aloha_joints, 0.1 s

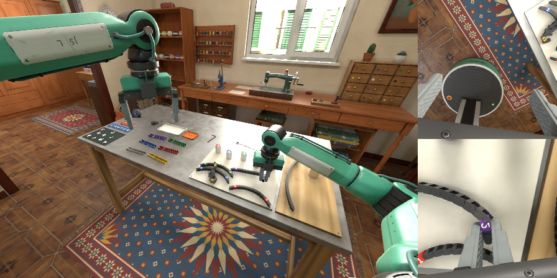R joints 44 64 -40 104 74 -101 64, 532 -431 876, 0 0 -100, -56 -83 0, 11. L joints 122 8 -97 73 -59 97 -115, 574 -31 1192, 0 0 -100, 0 -100 0, 110. Torso joints 572. Camera 129 -25 1388, 80 -30 -52, -35 -94 0
[2.126, 0.143, -1.686, 1.282, -1.035, 1.701, -2.000, 1.00, 0.774, 1.119, -0.692, 1.824, 1.297, -1.769, 1.121, 0.10, 0.572]

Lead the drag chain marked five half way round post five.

[2.126, 0.143, -1.686, 1.282, -1.035, 1.701, -2.000, 1.00, 0.787, 1.099, -0.661, 1.825, 1.300, -1.820, 1.451, 0.00, 0.572]
